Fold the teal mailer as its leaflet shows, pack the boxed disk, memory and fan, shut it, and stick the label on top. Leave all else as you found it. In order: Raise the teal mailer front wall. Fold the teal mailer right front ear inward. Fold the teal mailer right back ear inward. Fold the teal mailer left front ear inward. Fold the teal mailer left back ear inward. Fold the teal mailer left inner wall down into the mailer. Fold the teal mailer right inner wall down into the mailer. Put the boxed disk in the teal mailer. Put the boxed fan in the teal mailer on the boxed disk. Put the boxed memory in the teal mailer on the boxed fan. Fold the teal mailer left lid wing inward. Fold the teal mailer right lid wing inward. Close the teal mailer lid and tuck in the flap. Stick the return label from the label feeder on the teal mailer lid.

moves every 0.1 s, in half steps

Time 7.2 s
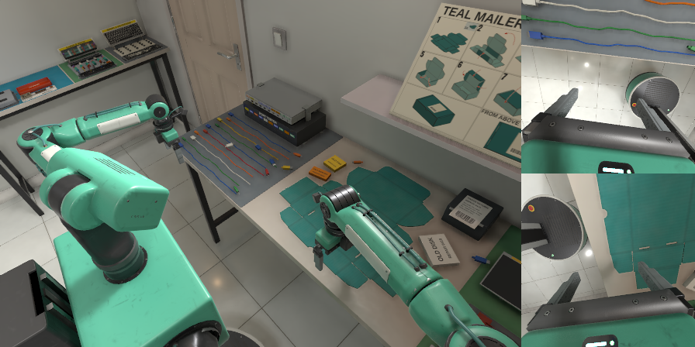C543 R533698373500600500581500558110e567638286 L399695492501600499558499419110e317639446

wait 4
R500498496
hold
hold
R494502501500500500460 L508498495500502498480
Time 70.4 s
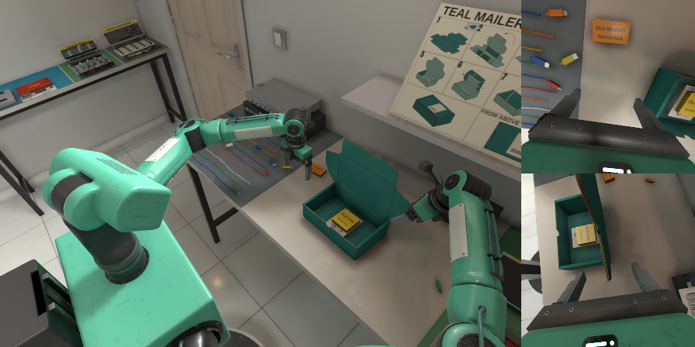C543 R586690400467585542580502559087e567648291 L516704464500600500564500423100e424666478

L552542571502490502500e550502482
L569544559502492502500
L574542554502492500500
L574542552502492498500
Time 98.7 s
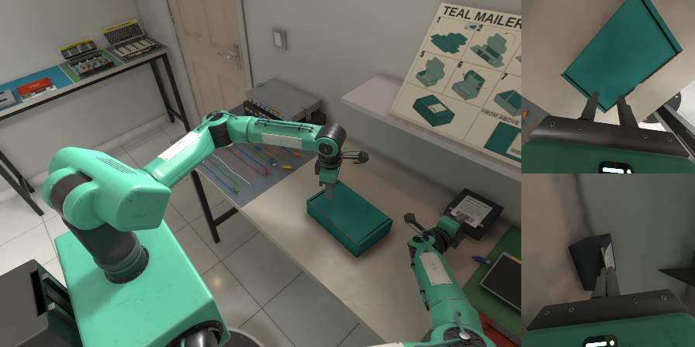C543 R634706405577517561513401510000e567654292 L540693428506600502473504404035e452651465

R494492497 L528482531497414492500e513496491
R487484491 L528482533497412492500e513494491
R478466484 L526480531497412492500e515492488
R474450479e502466478 L523480528497418492500e515490488
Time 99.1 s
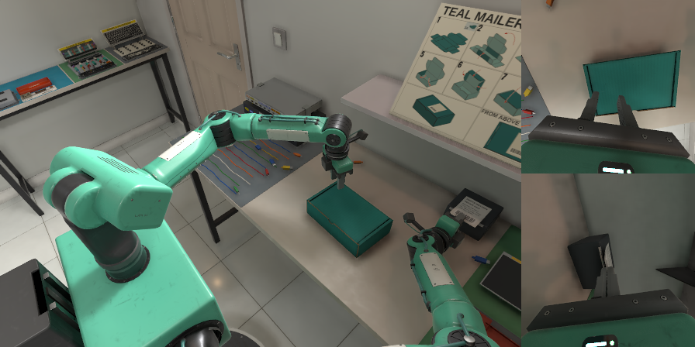C543 R633703403577517561514401510000e567651289 L547690434508600505535501406035e455649463

R461440470e500456466 L514488517499448494500e515498490
R454436463e499454454 L505494508500480498500e509500493
R458450468e498468462
R472468479e498480480
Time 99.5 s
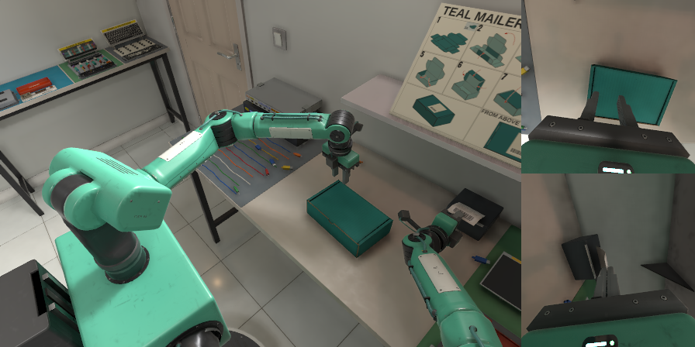C543 R625692397577517561514401510000e567642280 L549688437509599506556500417035e456648462

R485486492e499494494
hold
hold
hold
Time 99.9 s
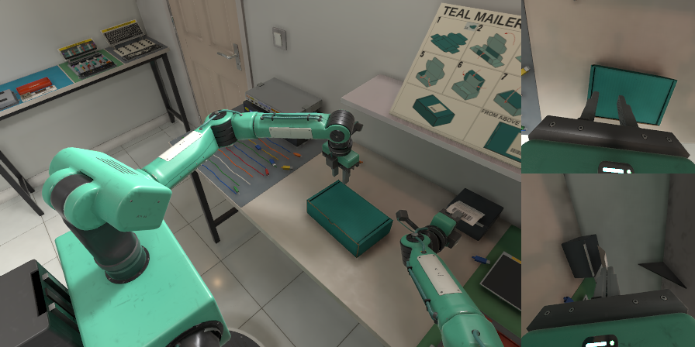C543 R623690396577517561514401510000e567641278 L549688437509599506556500417035e456648462

R443494498500502500500
R391492498500504500500e499490506
R363490497500506500500e500490514
R363490497500506498500e500494522
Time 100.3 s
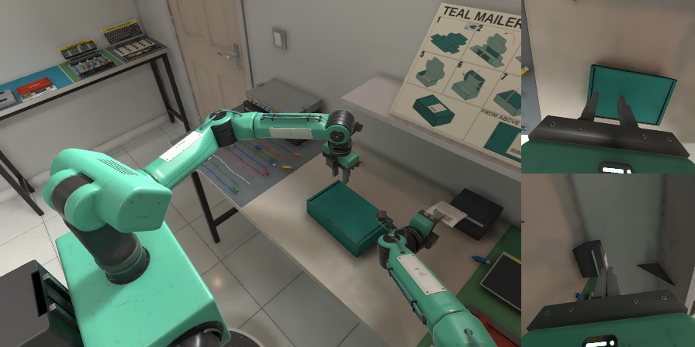C543 R606689395579517559514401510000e567640278 L549688436509599506556500417035e456648463

R365494497500506500500e500500536
R365496499500506500500e501504544
R368494510e497506567
R372498522500504498500e497510583
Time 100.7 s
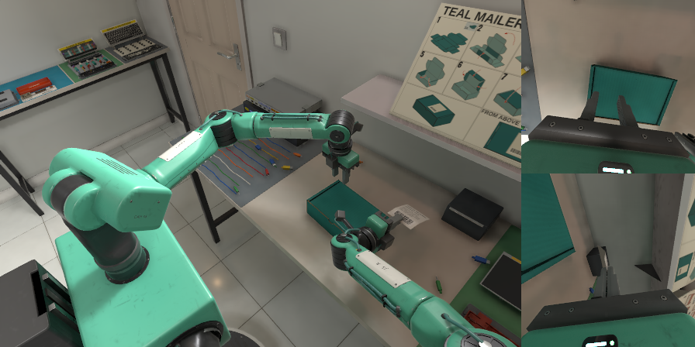C543 R582688395581517557514402510000e567640286 L549688437509599506556500417035e456648462

R382502541e491518602
R393506556e482520615
R405510567e475522617
R413512566502500500500e472524608 L502498496
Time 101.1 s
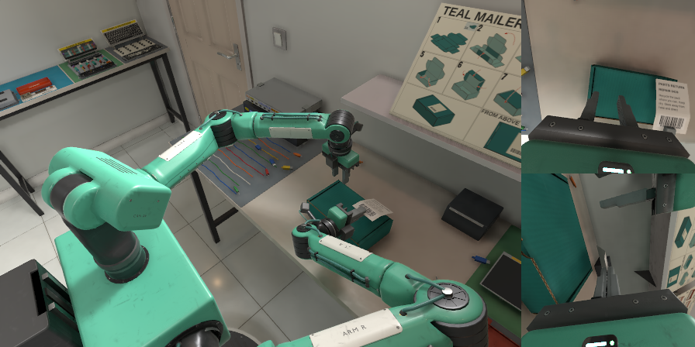C543 R559689404582517555514401509000e564643308 L549688437509599506556500417035e456648462

R439524545 L523506473493500509500
R468532520 L549514450488498517500
R488542499 L567532432492500515500
R491544491 L567548434
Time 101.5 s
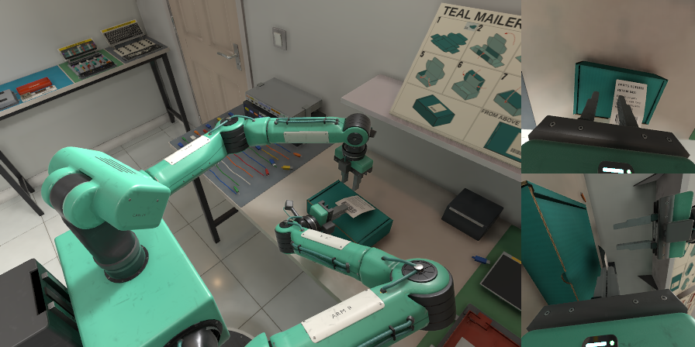C543 R548697412582517555514401509000e560649320 L557692429500600500556500417035e467650452

R489538491 L545562453
R487530493e499518510 L521564474
R490516497 L505556489e509528487
L500542496e505514493
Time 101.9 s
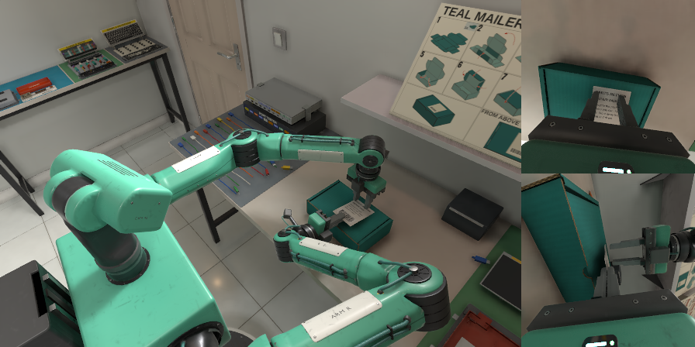C543 R546703411582516556514401509000e560653321 L564705422500600500556500417035e473656445

L498520498e500504498
Le500508498
hold
hold
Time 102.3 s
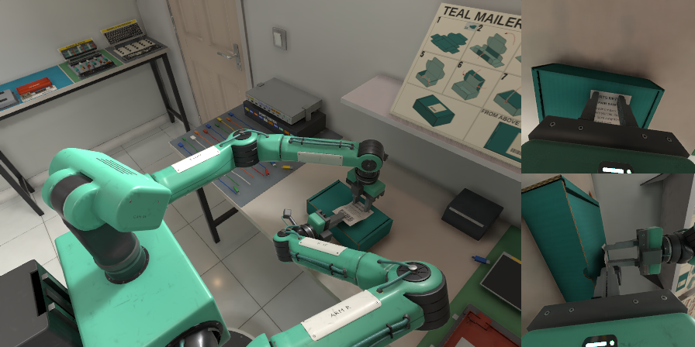C543 R546703411581516556514401509000e560653321 L564707421501600500556500417035e473657445

hold
hold
R500498498
R500498496
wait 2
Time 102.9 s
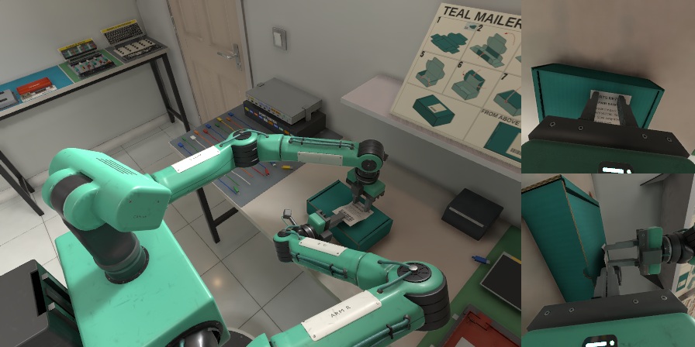C543 R546703411581517556514401509000e560653321 L564707421500600500556500417035e473657445

R497496494500502500512
R491494491 L498502500
R471490477498502502500 L498492500
R458486464496500504500 L491482495
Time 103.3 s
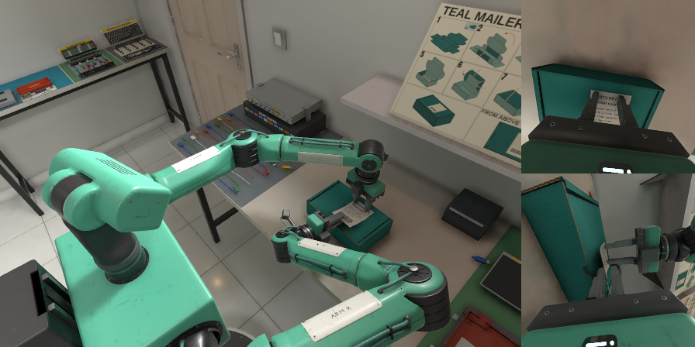C543 R545703409582517555514401509012e560653321 L564707421500600500556500417035e473657445

R474482443495500509500 L465480476
R504478425491500513500 L439490460
R537474413488500517500e532456392 L450510467
R555472413484500522500 L478522484
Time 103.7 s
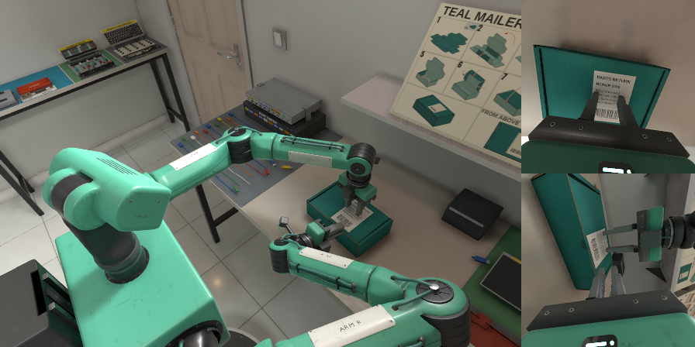C543 R544698395579528554523404515012e564649308 L556706416501600501556500417035e469657450

R562474421484502522500 L495510494
R559478431486500520500 L493488493
R548480442490500517500e500468391 L465482478
R539482451492500515500e494472410 L442490462
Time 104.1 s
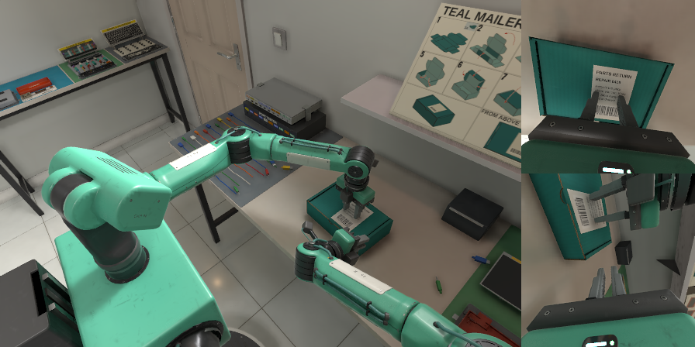C543 R555694381575543551536410524012e567640281 L555706415500600501556500417035e467658452

R528486465493500511500e493480434 L450508469
R523490473493500507500 L476520486498500500500
R514496484 L496520498
R505498493498502502500
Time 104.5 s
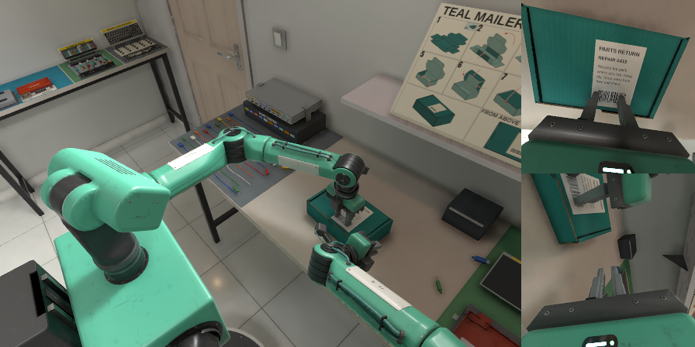C543 R561692374571551549542414528012e566637270 L547708410500600500556500417035e465660454

hold
R498498502500500500500
hold
R500498500500500500540 L498500502500500500540
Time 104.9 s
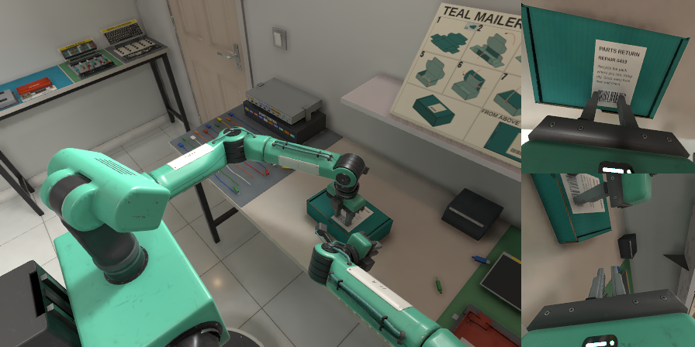C543 R561692374571551549542414528012e566637270 L547708410500600500556500417035e465660454

R507490491497500506540 L496476502500500500540
R512480483491500513540 L489444507500500500540
R514472476490500515540 L464418520500500498524e475460527
R511472475490500515527 L438414537e453456545
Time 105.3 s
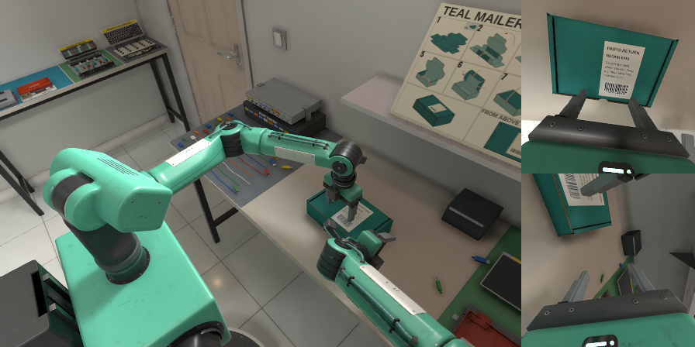C543 R564688370566560546550420533080e564633264 L543696412501600500556500417080e462655457

R512474477488500515500 L418424559
R512476479490500515500 L415438568
R509484487493500509500 L441464547
L476486517
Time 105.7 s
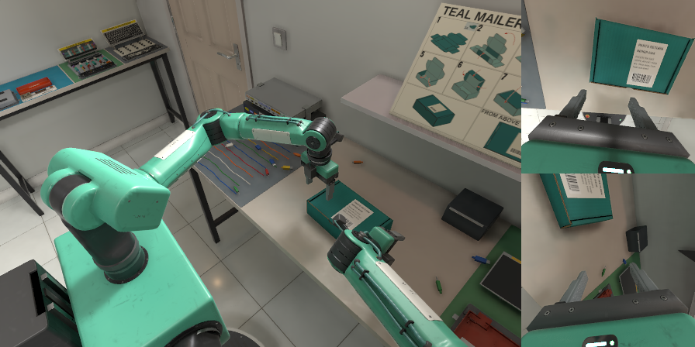C543 R566684366561568542556426538080e562630256 L529686423501600500556499417080e448650468

hold
hold
hold
hold
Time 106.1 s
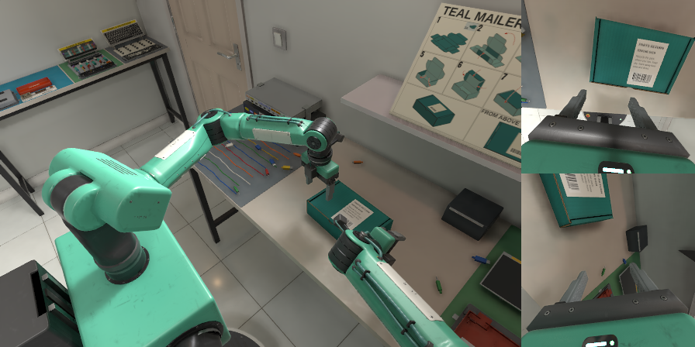C543 R567685366561568542556426538080e562630257 L529686423501600500556500417080e448650468

R494496501
R494498503
R494498503
hold
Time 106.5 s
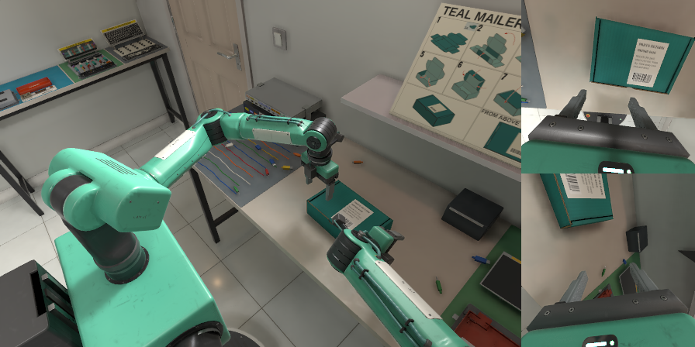C543 R566685367561568542556426538080e562630257 L529686423501600500556500417080e448650468

hold
hold
hold
hold
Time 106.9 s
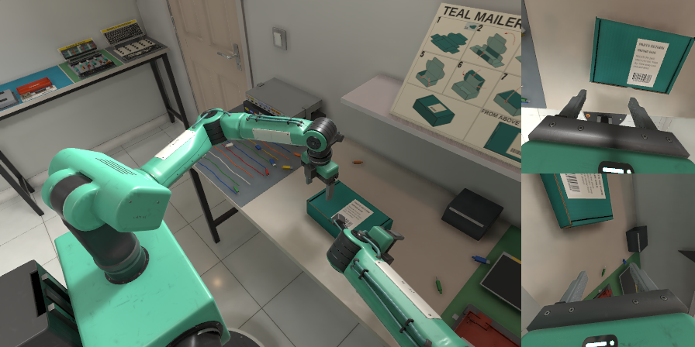C543 R566685367561568542556426538080e562630257 L529686423501600500556500417080e448650468

hold
hold
hold
hold
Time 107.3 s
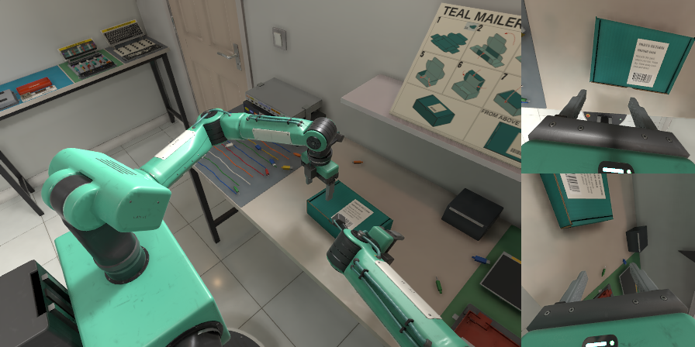C543 R566685367561568542556426538080e562630257 L529686423501600500556500417080e448650468

done
